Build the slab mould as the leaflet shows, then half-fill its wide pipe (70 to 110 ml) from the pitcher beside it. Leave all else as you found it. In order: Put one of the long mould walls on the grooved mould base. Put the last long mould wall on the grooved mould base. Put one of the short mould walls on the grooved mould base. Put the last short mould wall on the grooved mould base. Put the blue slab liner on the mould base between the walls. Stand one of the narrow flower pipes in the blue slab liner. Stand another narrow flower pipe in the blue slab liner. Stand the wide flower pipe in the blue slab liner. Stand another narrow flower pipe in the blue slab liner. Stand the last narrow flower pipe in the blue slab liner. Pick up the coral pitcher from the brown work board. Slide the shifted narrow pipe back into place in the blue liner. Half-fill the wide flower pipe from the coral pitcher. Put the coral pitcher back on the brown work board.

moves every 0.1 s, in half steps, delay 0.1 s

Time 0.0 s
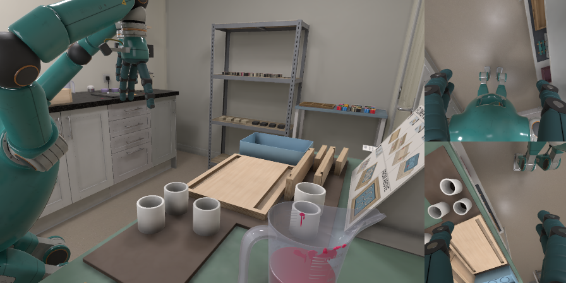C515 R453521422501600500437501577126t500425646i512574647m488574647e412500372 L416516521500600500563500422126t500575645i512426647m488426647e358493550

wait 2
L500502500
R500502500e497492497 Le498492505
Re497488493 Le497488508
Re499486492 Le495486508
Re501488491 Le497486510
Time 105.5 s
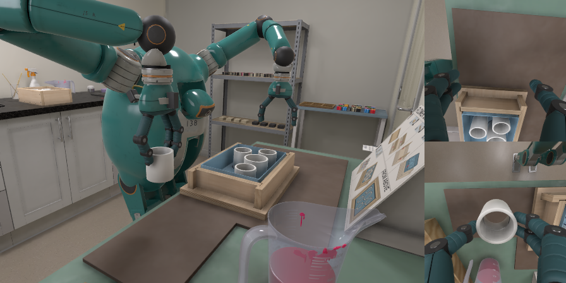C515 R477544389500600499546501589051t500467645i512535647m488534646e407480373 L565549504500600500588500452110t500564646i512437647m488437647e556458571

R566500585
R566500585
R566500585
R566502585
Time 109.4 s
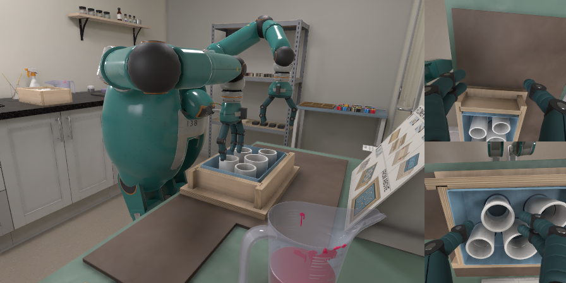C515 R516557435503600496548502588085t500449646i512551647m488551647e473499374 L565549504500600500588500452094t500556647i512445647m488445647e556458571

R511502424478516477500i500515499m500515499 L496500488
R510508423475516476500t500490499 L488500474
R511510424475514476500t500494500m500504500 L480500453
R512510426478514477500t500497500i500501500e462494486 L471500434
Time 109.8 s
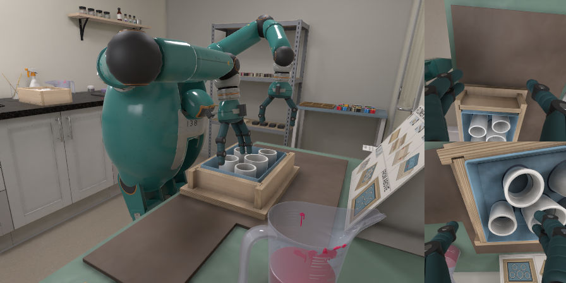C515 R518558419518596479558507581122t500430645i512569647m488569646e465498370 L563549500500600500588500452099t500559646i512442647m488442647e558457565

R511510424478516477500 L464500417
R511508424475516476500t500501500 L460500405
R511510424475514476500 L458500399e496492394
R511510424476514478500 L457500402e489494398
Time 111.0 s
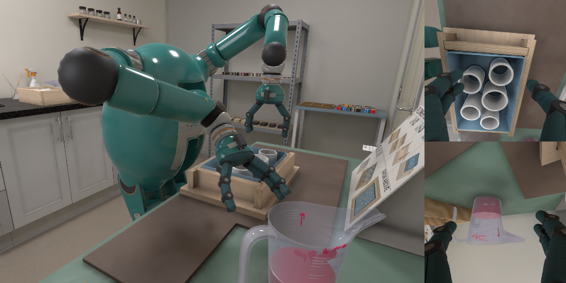C515 R527563369542554427585504552124t500429646i512570647m488570647e450507365 L546549461500600500588500452100t500559646i512442647m488442647e555456526

R509506456486510485500
R506506468489508488500
R504502482
hold
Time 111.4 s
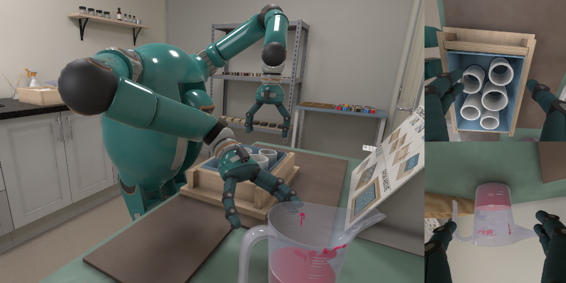C515 R529564360542542420589500546124t500429646i512570647m488570647e450511365 L547549461500600500588500452100t500559646i512442647m488442647e555456526

hold
R500500500
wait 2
R504506492e503496500
R508514481e504498502
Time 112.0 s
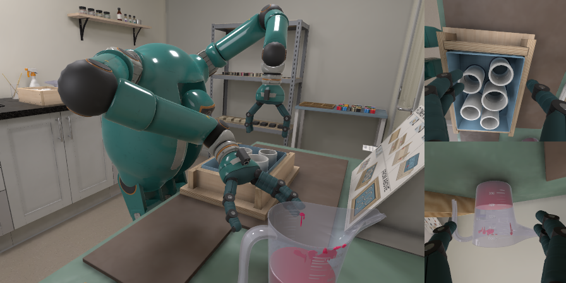C515 R529564360542542420589500546124t500429646i512570647m488570647e450510365 L547549461500600500588500452100t500559646i512442647m488442647e555456527

R516524468
R521532457
R524532452
R526524451499500498500
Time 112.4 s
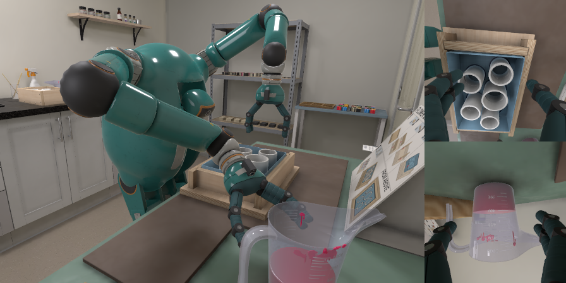C515 R532569352542542419589501546124t500429646i512570647m488570647e450512366 L547549461500600500588500452100t500559646i512442647m488442647e555456526

R525514454 L500498500
R524508455
R518504464
R513502473
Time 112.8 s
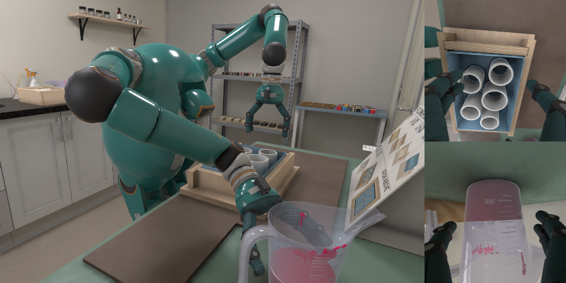C515 R538572342542541419589500546124t500429646i512570647m488570647e452513366 L547549461500600500588500452100t500559646i512442647m488442647e555456527

hold
R502500496
hold
hold
Rt500504500i500496500m500496500
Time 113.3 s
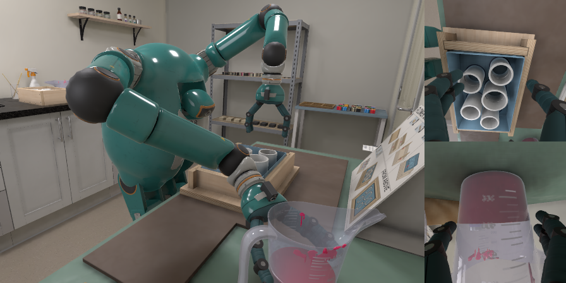C515 R539572340542541419589500546124t500429646i512570647m488570647e452513366 L547549461500600500588500452100t500559646i512442647m488442647e555456527

Rt500512500i500488500m500489500
Ri500488500m500489500
Rt500509500i500489500m500489500
Rt500506500i500489500m500489500
Rt500498500i500501500m500501500
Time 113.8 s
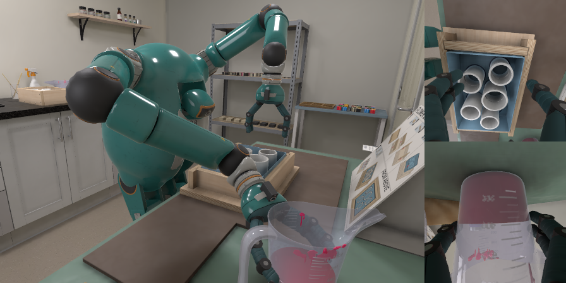C515 R539572340542541419589500546101t500440646i512557647m488558647e452513366 L547549461500600500588500452100t500559646i512442647m488442647e555456527

Rt500509502i500492501m500492501
Rt500525502i500481501m500482501
Rt500537500i500472500m500472500
R501490502m500472500
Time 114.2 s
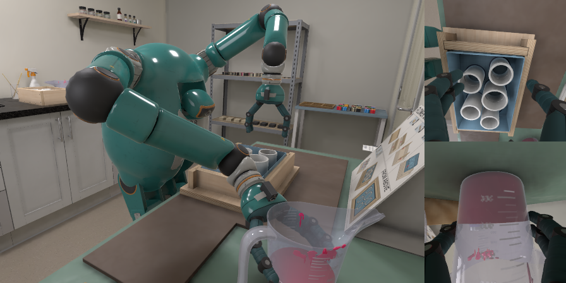C515 R539572340542541419589500546098t500441646i512556647m488557647e452513366 L547549461500600500588500452100t500559646i512442647m488442647e555456526

R501476502t500538497i500468498m500468498
R502456499m500467498e495470496
R502442499
R500426500t500536497i500467498
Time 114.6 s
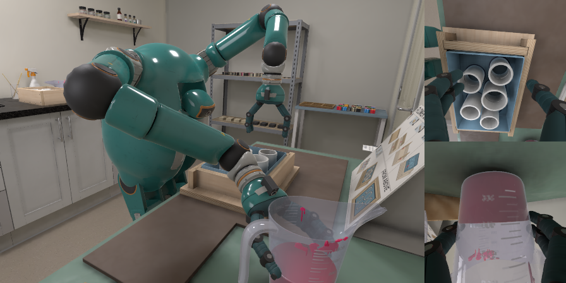C515 R539566339542541419589500546097t500443646i512556647m488557647e451509365 L547549461500600500588500452100t500559646i512442647m488442647e555456527

R500418503
R502414509498494501500
R504422519497486502500
R507444530492476503500
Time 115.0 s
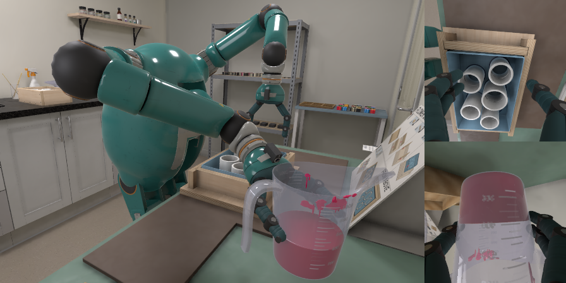C515 R539550341544541420587501549097t500443646i512556647m488557647e446500365 L547549461500600500588500452100t500559646i512442647m488442647e555456527

R507470540491468504500
R508490544491464504500
R508496544491464504500e472486499
R508500544491464504500e474488499
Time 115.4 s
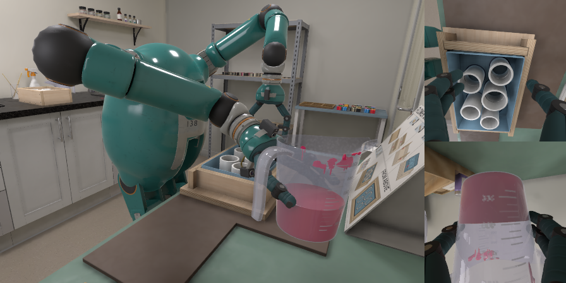C515 R541544349561538430573507568097t500443646i512556647m488557647e440497364 L547549461500600500588500452100t500559646i512442647m488442647e555456527

R508498544490464503500e473490500
R508498544490464503500
R508498544491464504500
R506504545492464506500
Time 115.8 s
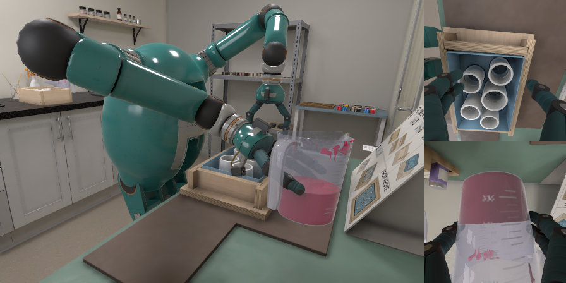C515 R544543359576535446553515584097t500443646i512556647m488557647e435495364 L547549461500600500588500452100t500559646i512442647m488442647e555456527

R508500544491464504500
R509498543491464504500
R509498543491464504500
R508498541492464503500
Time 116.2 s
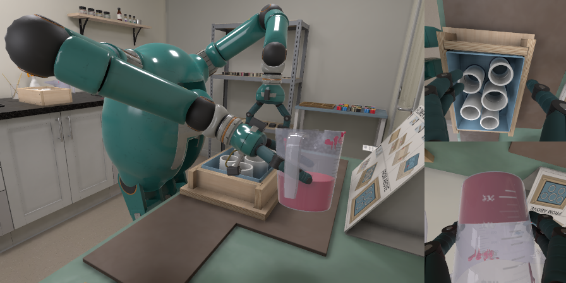C515 R546544369587535465528523593097t500443646i512556647m488557647e431494365 L547549461500600500588500452100t500559646i512442647m488442647e555456527

R508498544492464503500
R509498543491464504500
R509498543490464503500
R509498543490464503500
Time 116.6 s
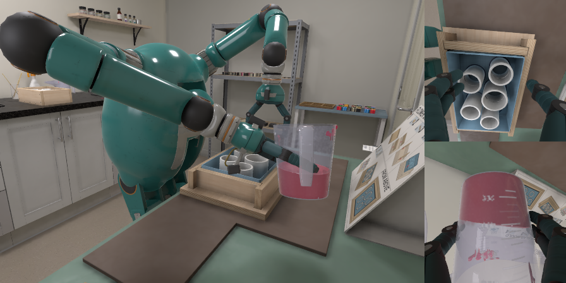C515 R548544379592537487501530595097t500443646i512556647m488557647e429493365 L547549461500600500588500452100t500559646i512442647m488442647e555456527

R509498543491464504500
R511498542491464504500
R511498542491464504500
R509498543491464504500
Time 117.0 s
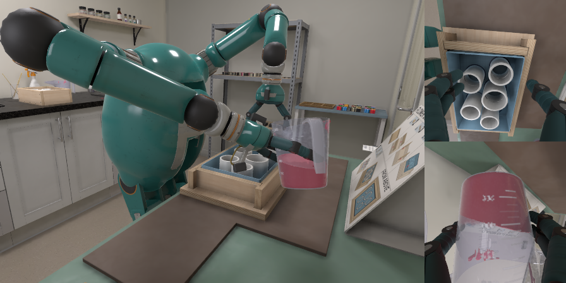C515 R550545388591539509475536590097t500443646i512556647m488557647e432491365 L547549461500600500588500452100t500559646i512442647m488442647e555456527

R509496543491464504500
R510498540491466504500
R510498537491468504500
R509500533492472503500
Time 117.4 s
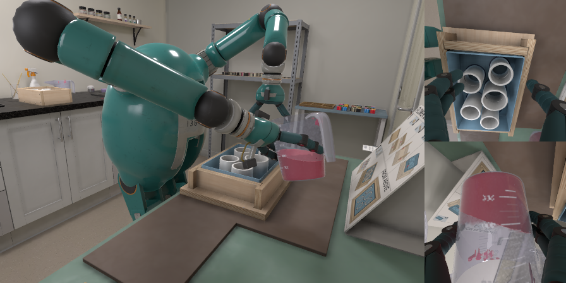C515 R553544398585544529452541578097t500443646i512556647m488557647e438486366 L547549461500600500588500452100t500559646i512442647m488442647e555456526

R507498527494478502500
R503498518497486502500
hold
hold
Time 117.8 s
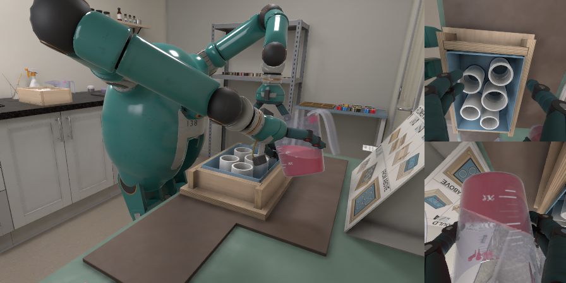C515 R554545403579547540441543568097t500443646i512556647m488557647e442484367 L547549461500600500588500452100t500559646i512442647m488442647e555456526

hold
hold
hold
hold
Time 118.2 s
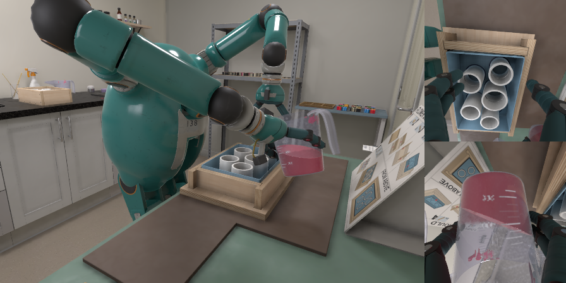C515 R554545403579547540441543568097t500443646i512556647m488557647e442485367 L547549461500600500588500452100t500559646i512442647m488442647e555456526

hold
hold
R499498488 L494502492500496500500t500494500i500505500m500504500
R500498473 L487504480500494500500t500487500i500512500m500511500
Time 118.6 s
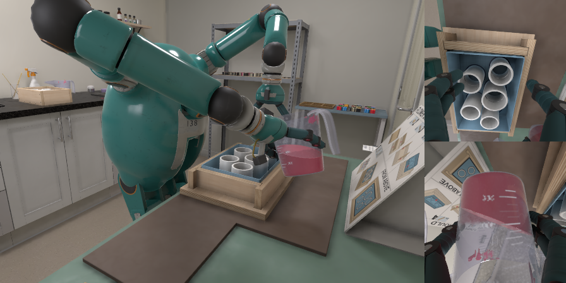C515 R554545403579547540441542568097t500443646i512556647m488557647e442485367 L547549461500600500588500453099t500559646i512442647m488442647e555456526

R500498453 L478504464500492500500i500512500
R499498436 L471506454500488500500i500505500m500510500
R501498424 L465508443500484500500t500496500i500505500m500504500
R500498420 L459510435500482500500t500503500i500501500m500499500
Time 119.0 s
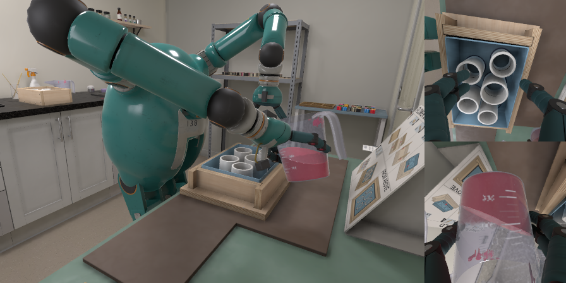C515 R554545392579547540441542568097t500443646i512556647m488557647e440486366 L542550453500600500591500460076t500547646i512453646m488454647e551457516

R502498422 L457510432500482500500t500498500i500509500m500506500
R500498423 L459510431499482498500t500501500i500502500m500502500
R500498426 L459510431499482498500t500495500i500505500m500505500
R500496430499500498500 L458510434500482500500t500482498i500512499m500513499
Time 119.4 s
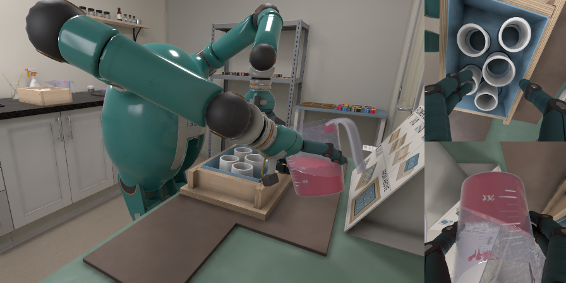C515 R554545375579547540441542568097t500443646i512556647m488557647e441489366 L533552438500600500596500472072t500546646i512458647m488457647e544461501

R501498447 L461508441500484500500t500498500i500501500m500502500
R501498467 L467506449500486500500t500503500i500495500m500496500
R501498484 L477504462500490500500
L485504476497494500500t500504500i500495500
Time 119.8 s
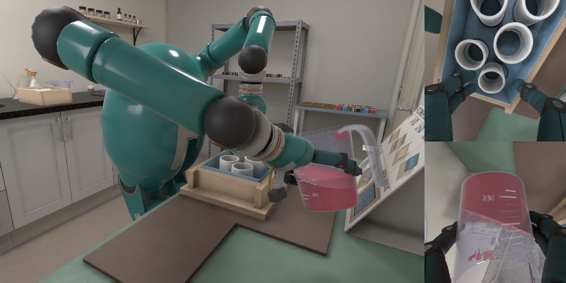C515 R554545365579546540441543568097t500443646i512556647m488557647e442491365 L525554426500600501599500483066t500542646i512460647m488459647e537465492

R500498500 L493502488
hold
L500500500500500500500
hold
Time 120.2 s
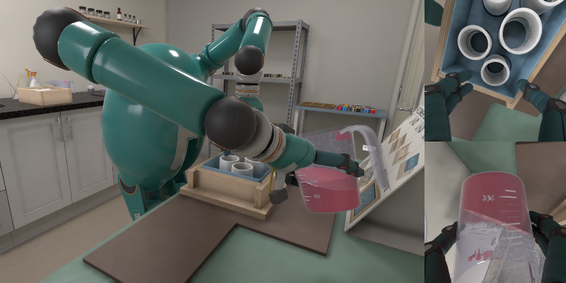C515 R554545364579546539441543568097t500443646i512556647m488557647e442491365 L524554423500600500599500485071t500544646i512457646m488456647e536466491

hold
hold
hold
hold
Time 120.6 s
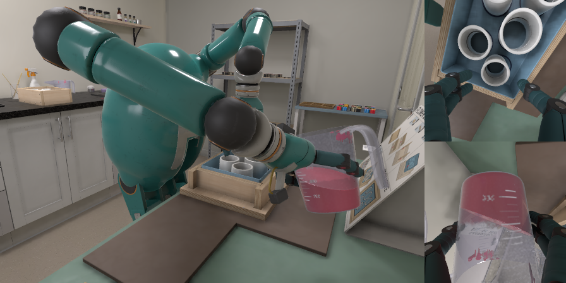C515 R554545364579546539441543568097t500443646i512556647m488557647e442491365 L524555423500600500599500485071t500544646i512457646m488456647e536466491

hold
L500510500
L500524500
L500544500
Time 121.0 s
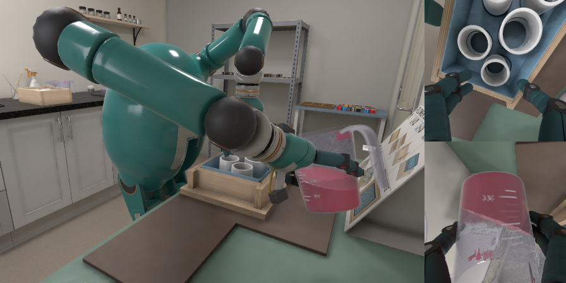C515 R554545364579546539441543568097t500443646i512556647m488557647e442491365 L524556423500600500599500485071t500544646i512457646m488456647e536467490

L500552500
L498546501
L498532501
L498516501
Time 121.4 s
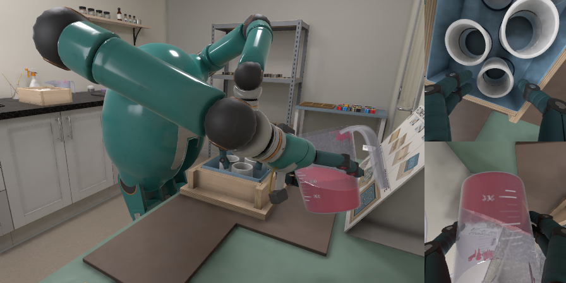C515 R554545364579547539441543568097t500443646i512556647m488557647e442491365 L524566423500600500599500485071t500544646i512457646m488456647e536472488

hold
L500500500
hold
hold
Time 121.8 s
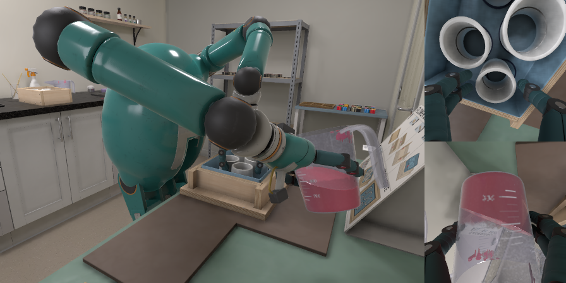C515 R554545364579546539441543568097t500443646i512556647m488557647e442491365 L524567423500600500599500485071t500544646i512457646m488456647e536473487

hold
hold
hold
Lt500496500i500504500m500504500
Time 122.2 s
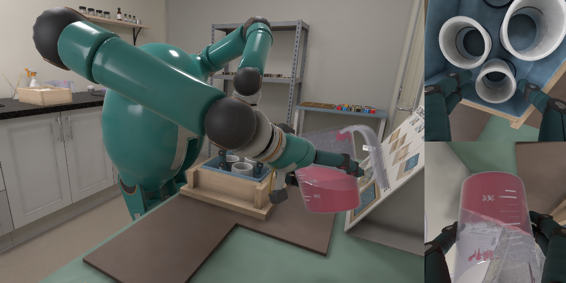C515 R554545364579546539441543568097t500443646i512556647m488557647e442491365 L524567423500600500599500485071t500544646i512457646m488456647e536473487

Lt500488500i500512500m500512500
Lt500496500i500502500m500503500
Lt500491499i500507500m500507499
Lt500479495i500517497m500516497
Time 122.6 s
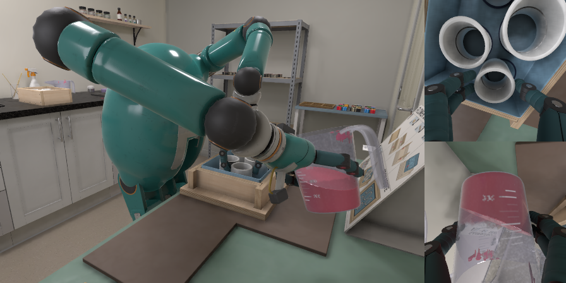C515 R554545364579546539441543568097t500443646i512556647m488557647e442491365 L524567423500600500599500485058t500537646i512463647m488463647e536473487

Lt500466488i500527493m500527493
L500498500t500467488i500527493m500527493
L503494500t500470490i500525494m500525494
L506492498t500474492i500522495m500523495
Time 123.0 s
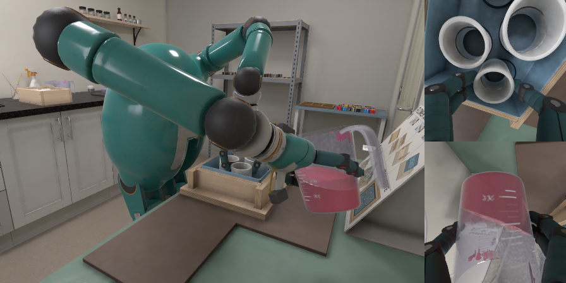C515 R554545364579546539441543568097t500443646i512556647m488557647e442491365 L524567423500600500599500485051t500533645i512466646m488465646e536472488

L511494494t500476493i500520495m500521495
L514500495t500478494i500519496m500520496
L510504497t500479494i500518496m500519496
L506506498t500479495i500518497m500518497
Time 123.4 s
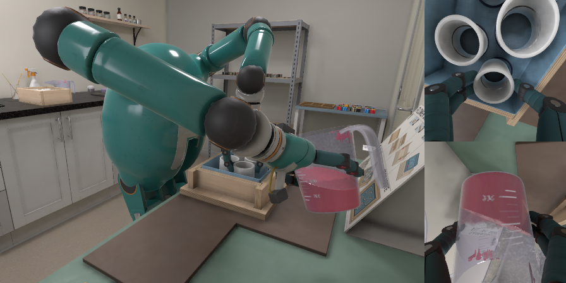C515 R554545364579546539441543568097t500443646i512556647m488557647e442491365 L526566422500600500599500485051t500533645i512466646m488465646e537473488

Lt500480495i500517497
hold
Lm500517497
L498500501
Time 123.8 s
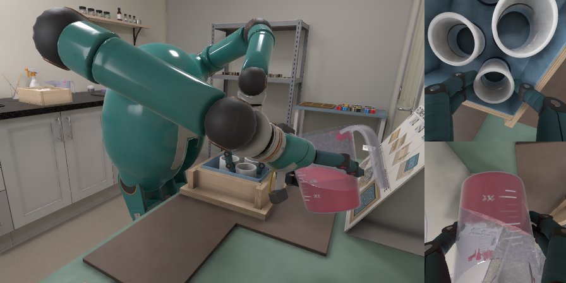C515 R554545364579546539441543568097t500443646i512556647m488557647e442491365 L527567422500600500599500485051t500534645i512466647m488465647e537474487

hold
Lt500481496i500516497
L500500500t500485497i500512498m500512498
Lt500495499i500504499m500504499
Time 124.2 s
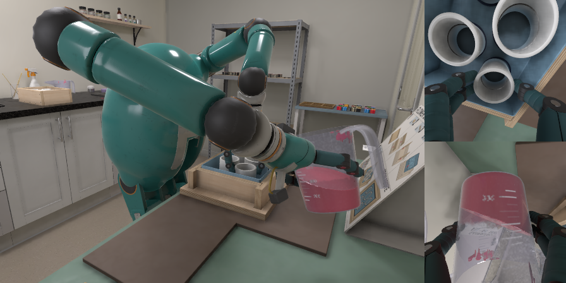C515 R554545364579546539441543568097t500443646i512556647m488557647e442491365 L526567422500600500599500485052t500534645i512466647m488465647e537474487

L502502499t500501500i500499500m500499500
L502500499t500502500i500498500m500498500
L500498500t500503500i500497500m500497500
Lt500503500i500496500m500496500
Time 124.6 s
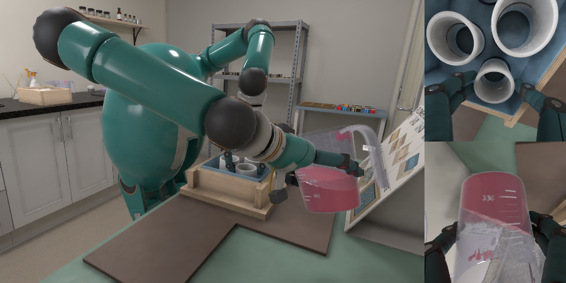C515 R554545364579546539441543568097t500443646i512556647m488557647e442491365 L527567422500600500599500485056t500537645i512464647m488463647e537474487

L498494501t500505500i500495500m500495500
L500486500i500497500m500497500
L501476502m500499500
L504458505
